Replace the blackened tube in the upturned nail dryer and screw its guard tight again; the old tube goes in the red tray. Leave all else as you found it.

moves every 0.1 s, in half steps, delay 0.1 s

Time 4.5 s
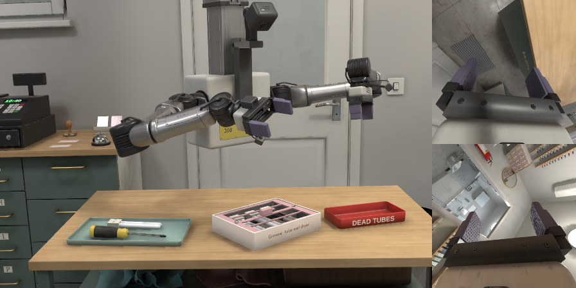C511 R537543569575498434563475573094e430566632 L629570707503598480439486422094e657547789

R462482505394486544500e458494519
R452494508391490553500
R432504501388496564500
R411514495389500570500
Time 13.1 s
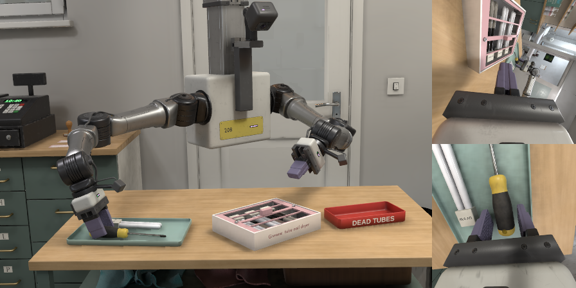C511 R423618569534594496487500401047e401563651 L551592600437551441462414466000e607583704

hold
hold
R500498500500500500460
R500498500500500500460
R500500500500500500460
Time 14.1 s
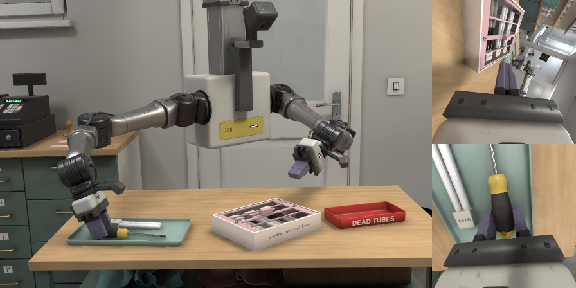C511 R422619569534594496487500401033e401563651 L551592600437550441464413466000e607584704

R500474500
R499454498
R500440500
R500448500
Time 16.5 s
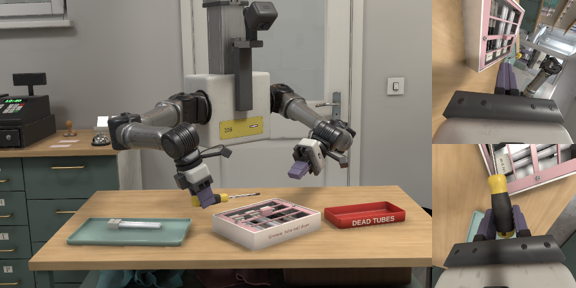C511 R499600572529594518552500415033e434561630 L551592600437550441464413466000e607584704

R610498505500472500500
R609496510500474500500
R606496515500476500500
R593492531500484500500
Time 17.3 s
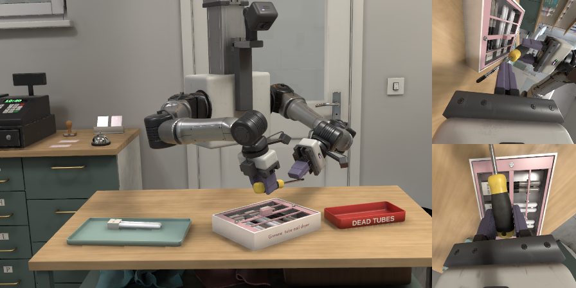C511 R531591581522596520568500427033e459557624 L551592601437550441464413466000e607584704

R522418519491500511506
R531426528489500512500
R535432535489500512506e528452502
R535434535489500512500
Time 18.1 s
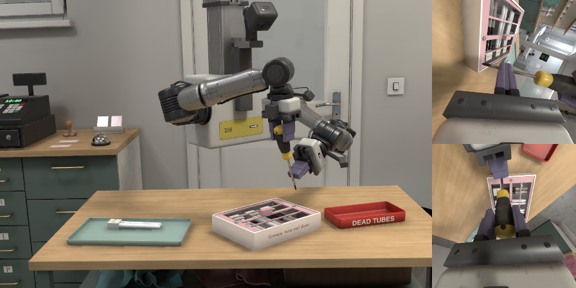C511 R546562595503600503568500427032e473539626 L551592600437550441464413466000e607584704

R534488532493500506500e526468509
R518496518e512482505
Re502492501
hold
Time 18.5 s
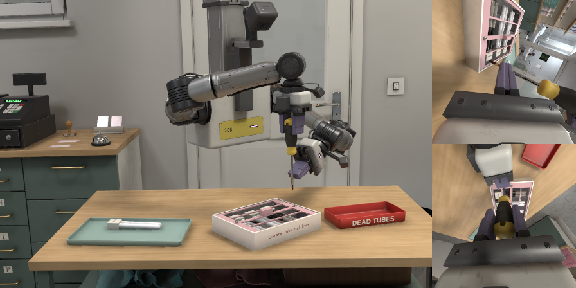C511 R550561599500600500568500427031e476534627 L551592601437550441464413466000e607584704

hold
hold
R498500492502504499490 L506500507498504492500
R493502483502510499500 L515502514495508485500
R495510468500518500500 L525502522493510475500
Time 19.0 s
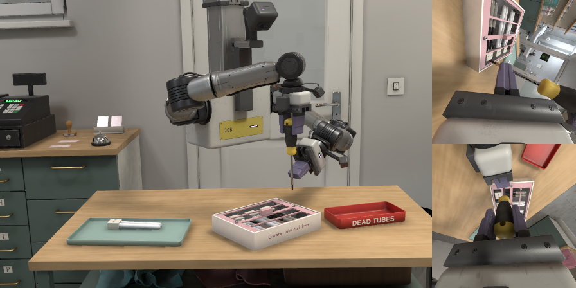C511 R550561598500600501566500425031e476535627 L553592602438552442458415469000e608583705

R500518458498522501500 L529502529489514470510
R504518463500518500500 L527502534488516468507
R505512476500520500500 L516502535490516467510
R502506487500554500500 L504500536490516467500
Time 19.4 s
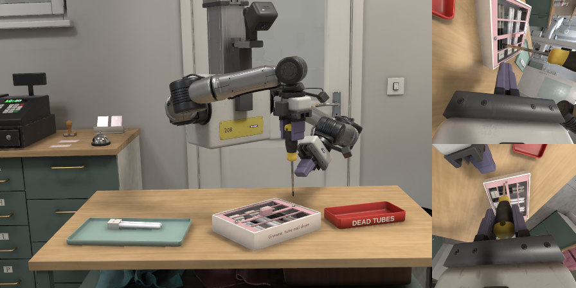C511 R550564591500600501555500417031e479536627 L558593608444560443439424479003e616580708

R499504496500590500500 L496502537488516466511
R498502501500606500500 L488502539488516468500
R500502500500610500500 L485500540490516467518
R500502500501610502500 L485500540490516467500
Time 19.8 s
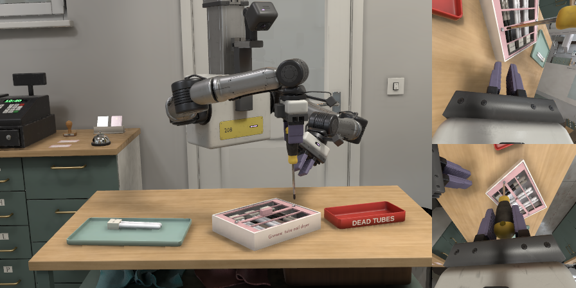C511 R550565590501600500492500400031e479536627 L556593616453568444420440494022e621576711

R500502500501610502500 L482500539490516467508
R501500502500610500500 L482500539488516468500
R501502502500610500500 L482498539488516468509
R500502500500612500500 L483500541490516467500
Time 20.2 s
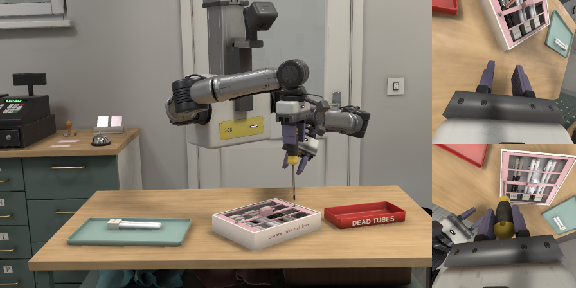C511 R550566590500600500415501447031e479535628 L552593626466574442407465510043e623571712

R500502500500610500500e498492501 L485500540490516467508
R500502500500610500500 L484498538490516467500
R502502499500612500500 L484498536488516468505
R500502500501610502500 L486500531490512474500e499472496
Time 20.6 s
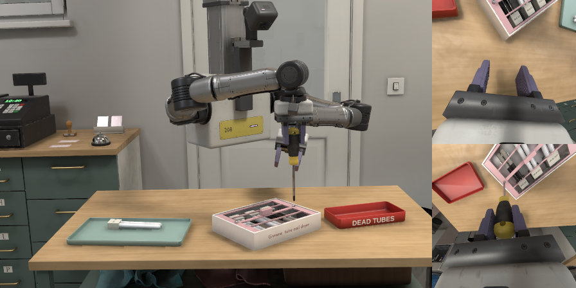C511 R550566590500600500404500528031e479534628 L549593635478576440403490524056e624565712

R500500500501610502500 L490500524494508481500
R502500499500612500500 L495500512497506490500
R499502498500610500500
R499502498500610500500e499486504 L500500500
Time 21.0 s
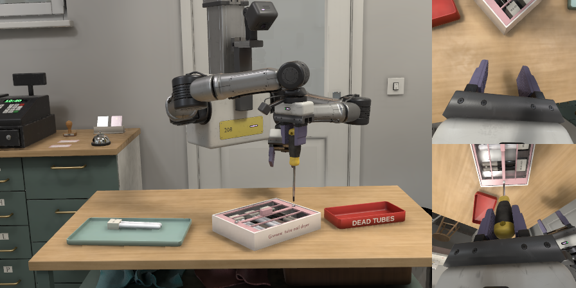C511 R550567590500600500447500585031e479533628 L548592638482576438404500528056e624562712

R500502500500604500500
R500500500500564500500
R500500500500522500500
hold
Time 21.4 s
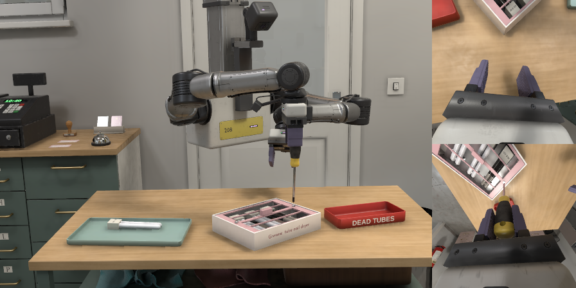C511 R550567590500600500503500600031e479532629 L548592638482576438404499528056e624562712

R500500500500500500500
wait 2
R502504499
R502508499
R502510499
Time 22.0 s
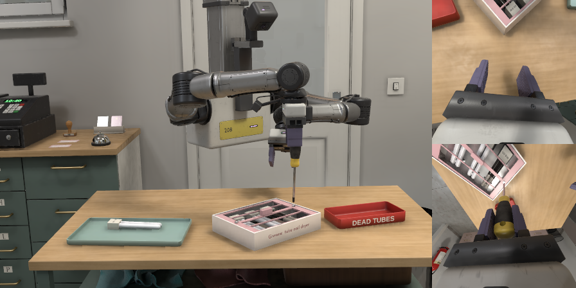C511 R550568590500600500504500600031e479532628 L548592638481576438404499528056e624562712

R500510500
R500512500
R500512500500494500500
R501512502500456500500
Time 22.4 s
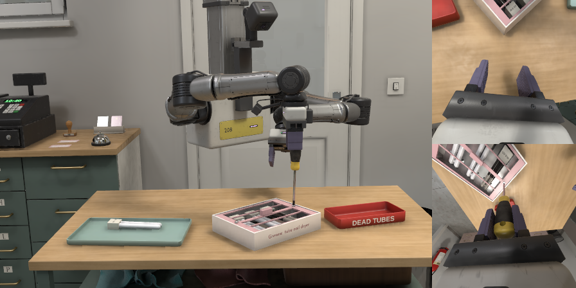C511 R550569590500600500503500600031e479533628 L548592638481576438404499528056e624562712

R501512502499414498500
R501512502499396498500
R501512502499392498500
R501512502499392498500
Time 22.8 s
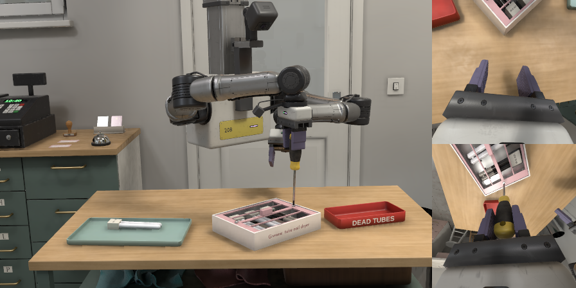C511 R550570590500600500445500583031e479534628 L548593638481576438404499528056e624562712

R501510502499390498500
R501510502499390498500
R500510500499390498500
R500510500499390498500
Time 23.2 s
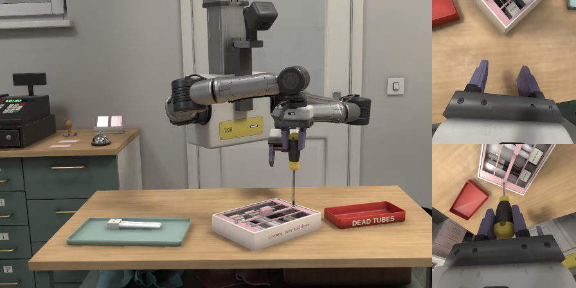C511 R550570590499600500400499507031e479536627 L548592638481576438404499528056e624562712

R500510500499392498500
R500510500499390498500
R500510500499392498500
R500510500499392498500
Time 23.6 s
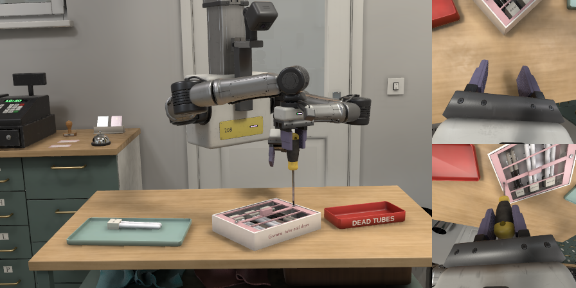C511 R550570590499600500420500440031e479538627 L548592638481576438404499528056e624562712

R500510500499390498500
R500510500499390498500e494500500
R500510500499390498500e496500499
R502510499499392498500e498506499
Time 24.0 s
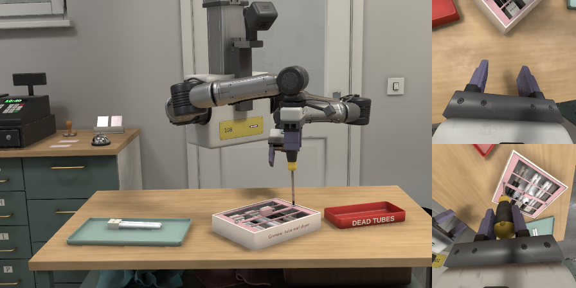C511 R550570590500600500499500400031e478538627 L548592638481576438404499528056e624562712

R502510499500392500500e499512498
R502510499500390500500e499512498
R502510499499390498500e498508499
R500510500499392498500
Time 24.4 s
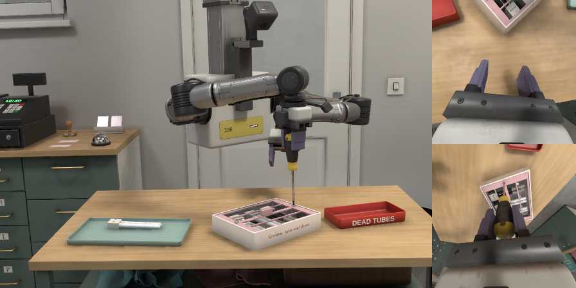C511 R550570590499600500572500431031e479539627 L548593638481576438404499528056e624562712

R502510499499392498500
R502510499500390500500
R502510499500390500500
R502510501500392500500
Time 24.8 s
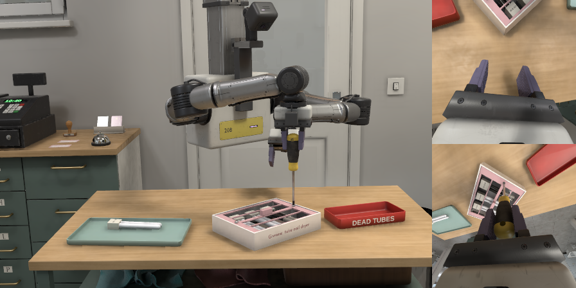C511 R550570589500600500600500495031e479540627 L548592638482576438404499528056e624562712

R502510501499392498500
R502510501500392500500
R502510501500398500500
R502510501500436500500
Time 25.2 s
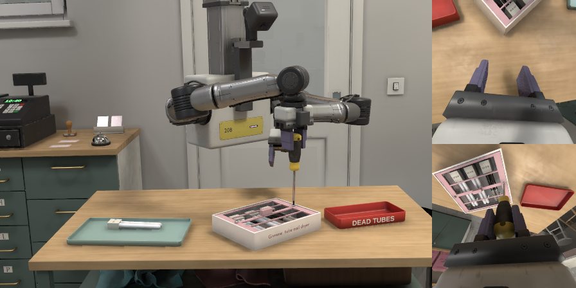C511 R550570590500600500574500568031e480541627 L548592638481576438404499528056e624562712

R500510500499476498500
hold
hold
R502500501
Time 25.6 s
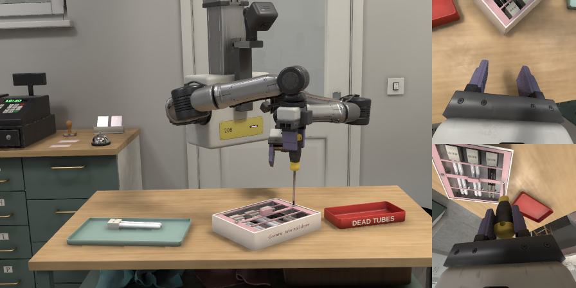C511 R550570589500600500559500581031e479541627 L548592638481576438404499528056e624562712

R501492502500506500500
R500490500500544500500
R499494498500584500500
R499498498500602500500
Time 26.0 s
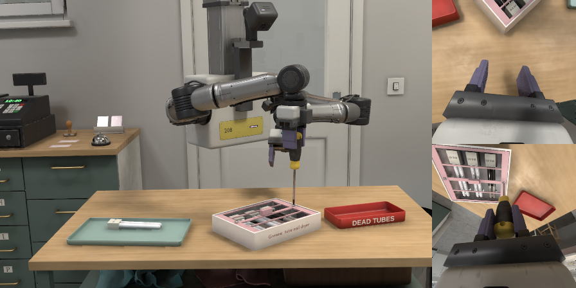C511 R550568589500600500582500557031e480540627 L548592638481576438404499528056e624562712

R498500501499606498500
R498500501500606500500e494490502
R498500501500606500500
R500498500500608500500
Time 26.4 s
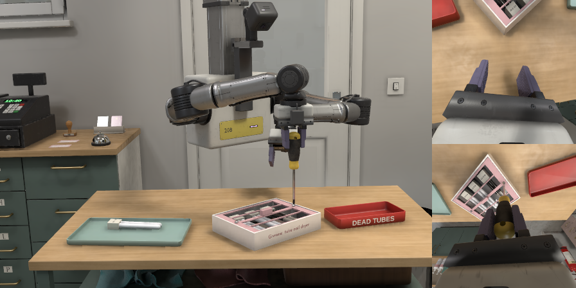C511 R550568590500600500598500481031e479538627 L548592638481576438404499528056e624562712

R500500500500608500500
R501498502500606500500
R501500502500606500500
R500500500500606500500
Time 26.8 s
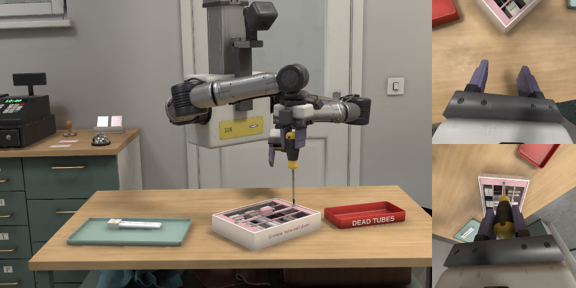C511 R550568590500600500563500422031e479538627 L548592638481576438404499528056e624562712

R500500500500606500500
R501500502500608500500
R501500502500608500500
R500498500500606500500
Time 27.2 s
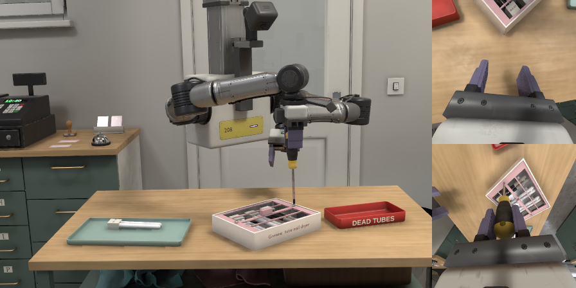C511 R550568590500600500487500401031e479538627 L548592638481576438404499528056e624562712

R500498500500606500500e499488502
R500500500500608500500
R502500501498608501500
R502500499500608500500
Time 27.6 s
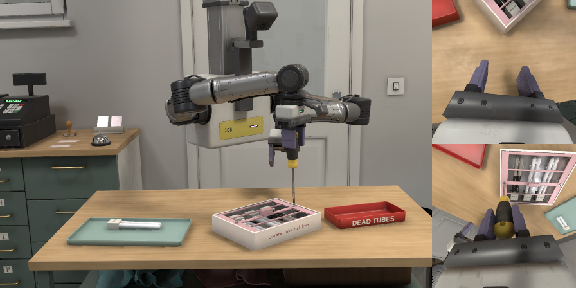C511 R550568590500600500419500441031e479536627 L548592638481576438404499528056e624562712

R502500499500606500500
R500500500500606500500
R500498500500606500500
R500498500500608500500
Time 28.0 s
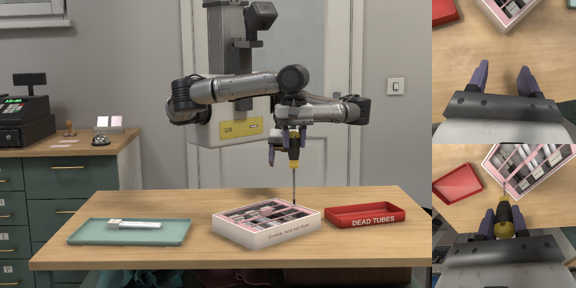C511 R550568590500600500401500517031e479535628 L548592638481576438404499528056e624562712

R502500499500600500500
R502508499500562500500
R500512500500514500500
R498510501500458500500
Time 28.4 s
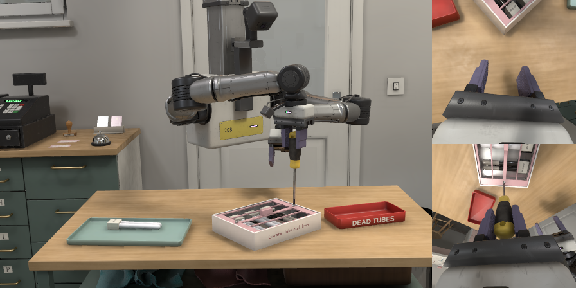C511 R550570590500600500425500567031e479535628 L548592638481576438404499528056e624562712

R500506500500416500500
R500506500500396500500e499504498
R500506500500390500500
R498506501499392498500
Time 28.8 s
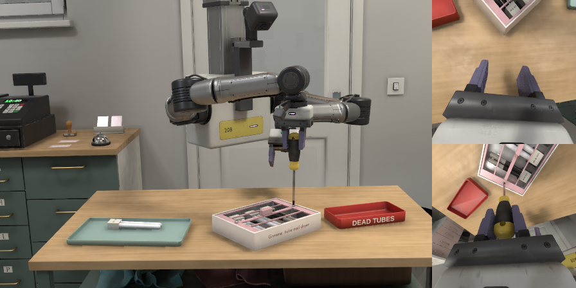C511 R550569590499600500400499503031e479536627 L548592638481576438404499528056e624562712

R498506501499392498500
R500506500499390498500
R500506500500390500500
R500506500500390500500
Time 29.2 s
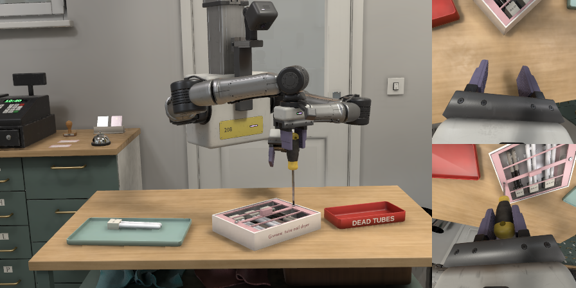C511 R550569590500600500422500438031e479537627 L548593638481576438404499528056e624562712

R499506498499390498500
R499506498499390498500
R499506498499392498500
R502506499499392498500 L500500500
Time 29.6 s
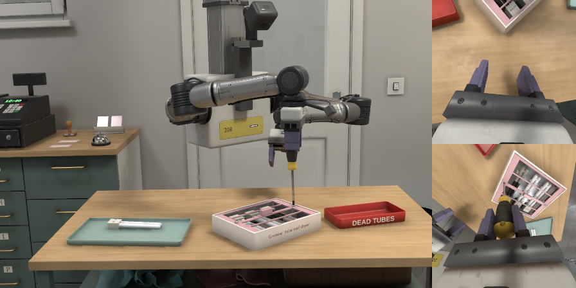C511 R550569590500600500491500400031e479538627 L548592638481576438404499528056e624562712

R502506499499392498500e496498501
R502506499499390498500
R502506499499390498500
R502506499499392498500
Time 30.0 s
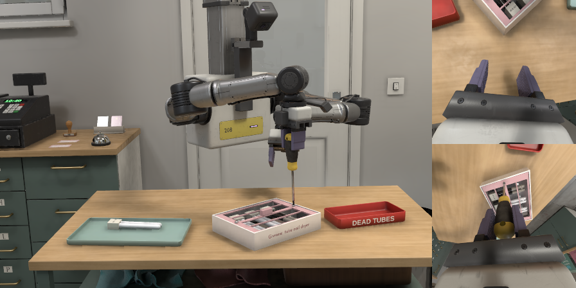C511 R550569590500600500573500432031e479538627 L548592638481576438404499528056e624562711

R502506499500392500500
R502506499500392500500
R502506499502390499500
R502506499501390498500
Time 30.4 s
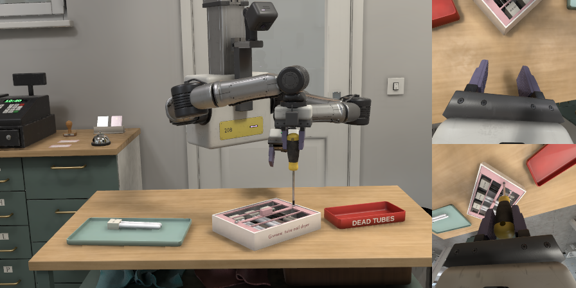C511 R550569589499600500600501505031e479539627 L548592638482576438404499528056e624562711

R502506501499390498500
R502506501499392498500
R502506501500398500500
R502506501500436500500
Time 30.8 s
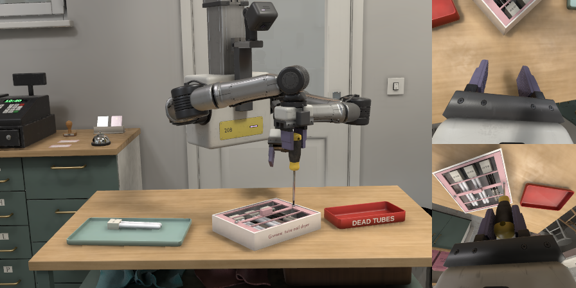C511 R550569589500600500573500568031e480540627 L548592638481576438404499528056e624562711

R500506500500476500500
R500506500
hold
R500504500
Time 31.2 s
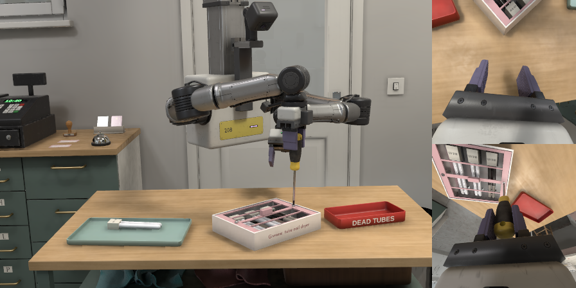C511 R550569589499600500559500581031e480541627 L548592638481576438404499528056e624562711

R500498500
R500492500499506498500
R500490500499544498500
R498494501500584500500
R498500501500602500500
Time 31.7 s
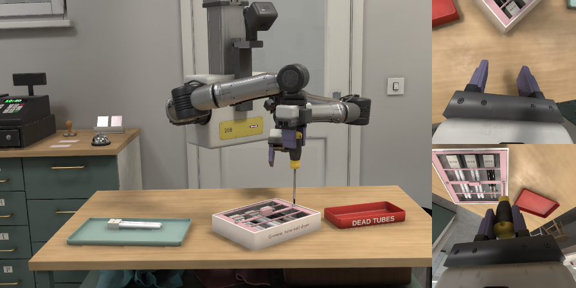C511 R550568590500600500587500549031e480540627 L548592638481576438404499528056e624562711

R498500501500606500500e498492501
R498500501502606499500
R500498500500606500500
R500500500500606500500
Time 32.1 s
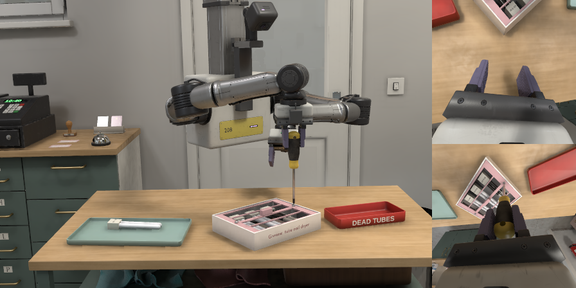C511 R550568590500600500596500472031e479539627 L548592638481576438404499528056e624562711

R500498500500606500500
R498500501500608500500
R501500502500608500500
R501500502500608500500
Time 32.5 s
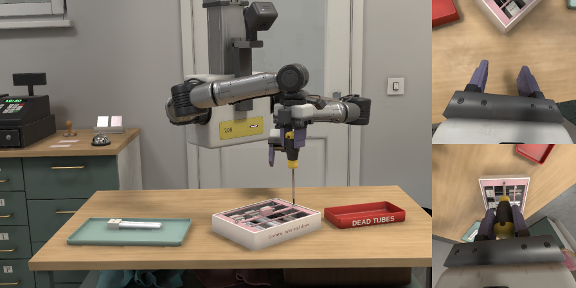C511 R550568590500600500554500416031e479538627 L548592638481576438404499528056e624562711

R501500502500606500500e498492501
R500500500500606500500
R500498500500606500500
R500498500500606500500
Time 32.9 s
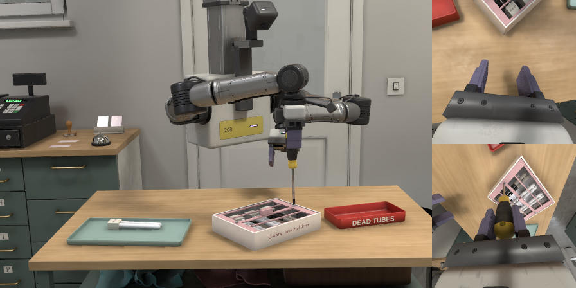C511 R550568590500600500468500405031e479537627 L548593638481576438404499528056e624562711

R501498502498608501500
R502500501498608501500
R502500499500608500500e499488504
R502500499500606500500
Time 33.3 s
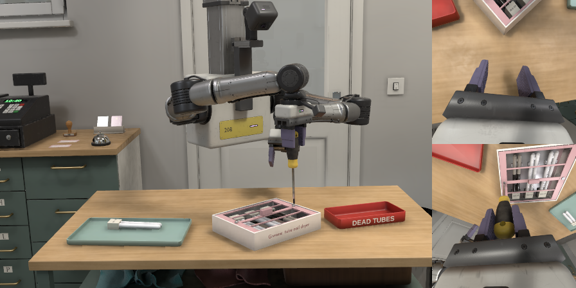C511 R550568590500600500409500458031e479536627 L548593638481576438404499528056e624562711

R502498499500606500500
R502498499500606500500
R499500498500608500500
R499500498500606500500
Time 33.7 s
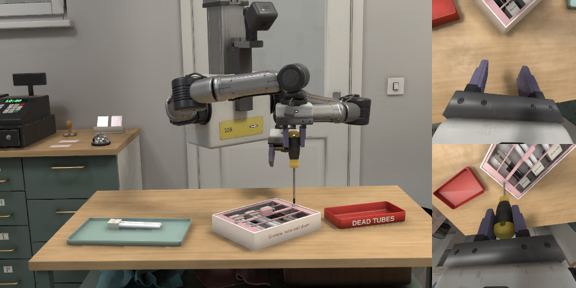C511 R550568590500600500407500536031e479534628 L548592638481576438404499528056e624562711

R500500500500600500500
R500506500500562500500
R500514500500514500500
R500512500500460500500
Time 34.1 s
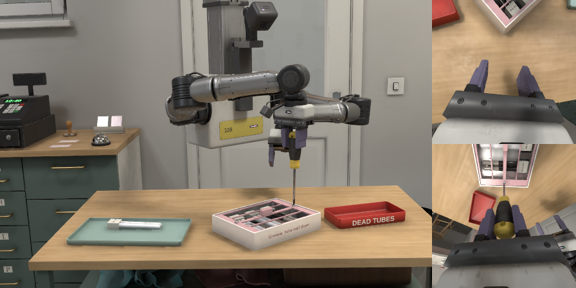C511 R550569590500600500423500563031e479534628 L548592638481576438404499528056e624562711

R500504500500416500500
R500504500500396500500
R498504501500392500500
R498504501499390498500
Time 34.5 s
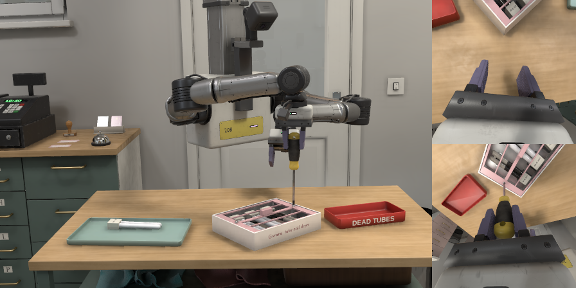C511 R550569590500600500400500503031e479536627 L548593638481576438404499528056e624562711

R498504501499390498500
R500504500500390500500
R500504500500390500500e498500501
R500504500500392500500
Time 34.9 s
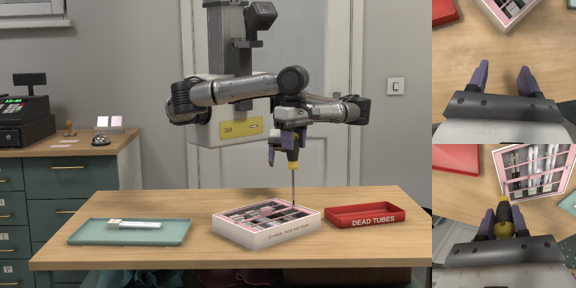C511 R550569590499600500429500430031e479537627 L548592638481576438404499528056e624562711

R500504500499392498500
R500504500499392498500
R499504498499392498500
R499504498499390498500
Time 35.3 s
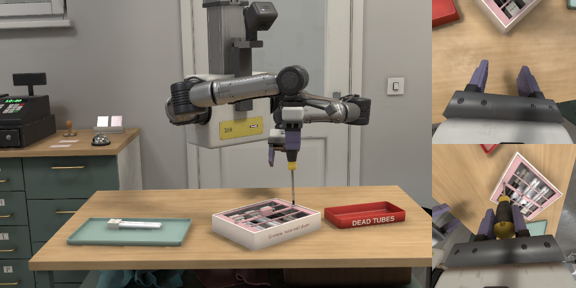C511 R550569590500600500511500401031e478538627 L548592638481576438404499528056e624562711

R501504498499390498500
R502504499500390500500
R502504499500392500500
R502504499499392498500
